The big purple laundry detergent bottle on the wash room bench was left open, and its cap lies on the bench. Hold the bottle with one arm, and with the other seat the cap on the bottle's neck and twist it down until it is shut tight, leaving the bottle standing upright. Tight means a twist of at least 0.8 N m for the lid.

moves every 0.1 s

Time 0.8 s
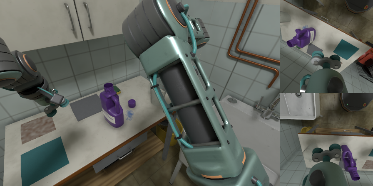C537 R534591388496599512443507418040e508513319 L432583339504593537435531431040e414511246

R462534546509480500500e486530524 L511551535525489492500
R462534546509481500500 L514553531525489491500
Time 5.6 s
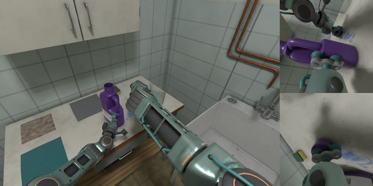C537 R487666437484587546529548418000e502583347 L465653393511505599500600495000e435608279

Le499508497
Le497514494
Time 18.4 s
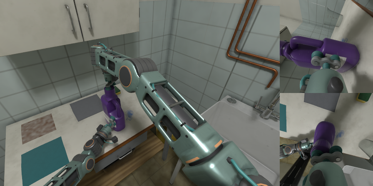C537 R459607408499600499539501592000e499549342 L463652387537502593499600498000e420623270

R497525502e498508502
Re498508502
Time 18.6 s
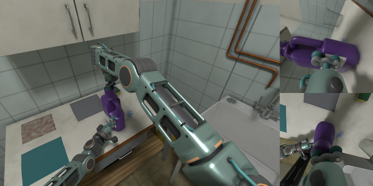C537 R459607408499600499539501592000e499549342 L463652387537502593499600498000e420623270

hold
hold
R497526501500504497500
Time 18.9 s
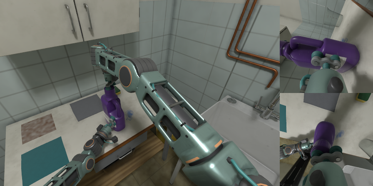C537 R459607408499600499539501592000e499549342 L463652387537502593499600498000e420623270

R497527501500506497500
R498527501500509498500
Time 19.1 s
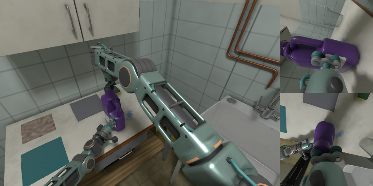C537 R459607408499600499542501591000e498550342 L463652387537502593499600498000e420623270

R498527501500511498500
R498527501500513498500
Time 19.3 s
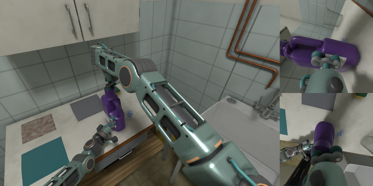C537 R460607408499600499548501588000e499550343 L463652387537502593499600498000e420623270

R498527501500512497500
R498527502500509497500
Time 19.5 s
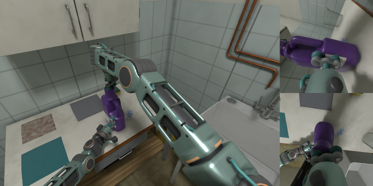C537 R460607407499600499553501585000e499550342 L463652387537502593499600498000e420623270

R497527502
hold
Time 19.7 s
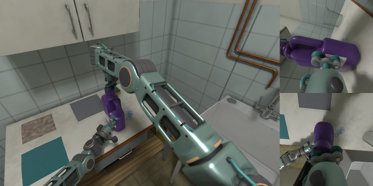C537 R460607408499600499556501583000e499550343 L463652387537503593499600497000e420623270

hold
R496522501501500499530 L504501505502500500530
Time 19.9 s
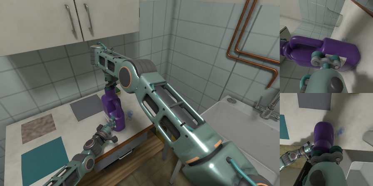C537 R460607408499600499556501583000e498550342 L463652387537503593499600497000e420623270

R496517501501498499500
R496511502500498498500 L503500503
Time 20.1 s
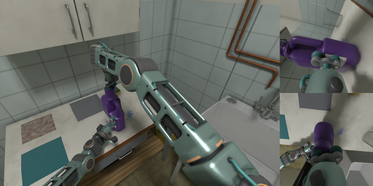C537 R460607407498600500555501584040e499549342 L463652387538503593499600498040e420623269

R497505502 L501500501
R497497501 L498501497
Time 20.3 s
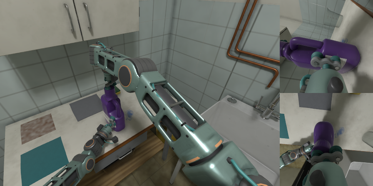C537 R460606406499600499555501584040e498549340 L463652386537502593499600498040e419623268

R496487501 L496501494
R497476500 L493500486
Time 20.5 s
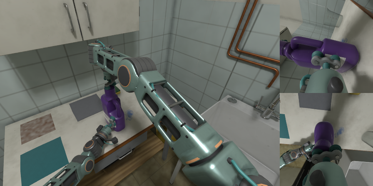C538 R459604406500600499555501584040e498548339 L463652384537502593499600499040e418623267

R498469500 L491499478
R499464499 L489499471
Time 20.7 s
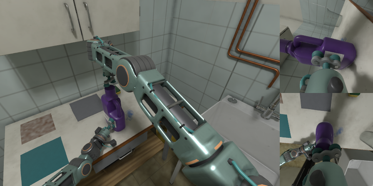C538 R459598406500600499555501584040e497546338 L461652380537502593499600499040e413624264

R500465499 L489499470
R500473500 L491500476
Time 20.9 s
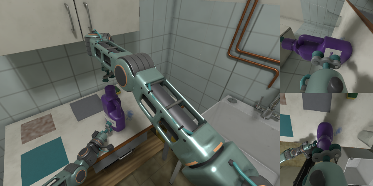C537 R459590406500600500554500584040e497545337 L459652374537501593499600499040e406624260

R500483501 L493501484
R500493501 L497501492
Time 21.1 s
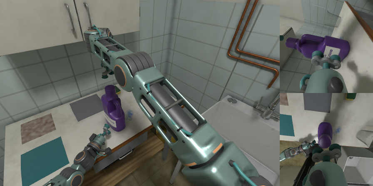C537 R459586406500600500554500584040e497544337 L458652370537501593499600499040e402624257

hold
R500500500
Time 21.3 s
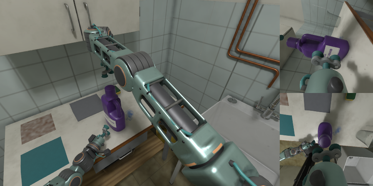C538 R459585406500600500554500584040e497544336 L457652369537501593499600499040e401624256

hold
hold
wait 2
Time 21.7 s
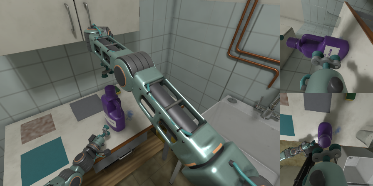C538 R459585406500600500554500584040e497544336 L457652369537501593499600499040e402624257

R499501500
hold
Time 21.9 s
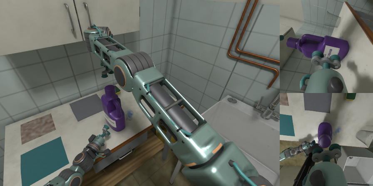C538 R459585406500600500554500584040e497544336 L457652369537501593499600499040e402624257

hold
R500500500
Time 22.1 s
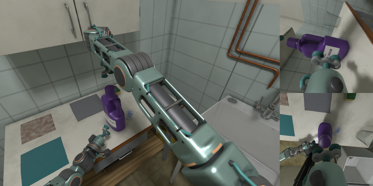C538 R459585406500600500554500584040e497544336 L457652369537501593499600499040e402624257

hold
hold
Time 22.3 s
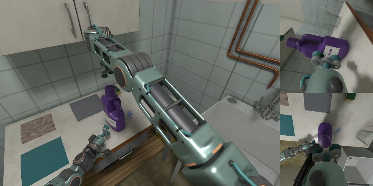C538 R459585406500600500554500584040e496544336 L457652369537501593499600499040e402624257

hold
hold
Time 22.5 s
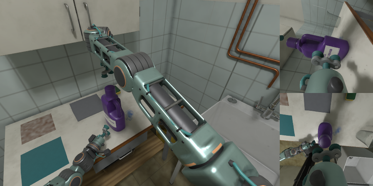C538 R459585406500600500554500584040e496544336 L457652369537501593499600499040e402624257

L500500500
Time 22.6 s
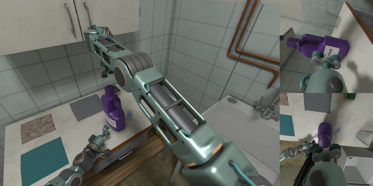C538 R459585406500600500554500584040e496544336 L457652369537501593499600499040e402624257

done
